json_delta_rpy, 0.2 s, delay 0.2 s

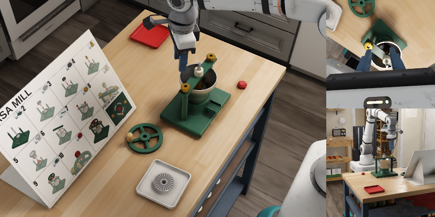R 570 38 239, 1 1 -100, 70 -72 0, 40. Base. Camera 142 834 1116, 33 -55 -77, -86 -52 0

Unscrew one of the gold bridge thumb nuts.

{"arm": {"position": {"x": -12.5, "y": -42.3, "z": -12.7}, "rotation": {"roll": 0.0, "pitch": -0.5, "yaw": -10.1}}}
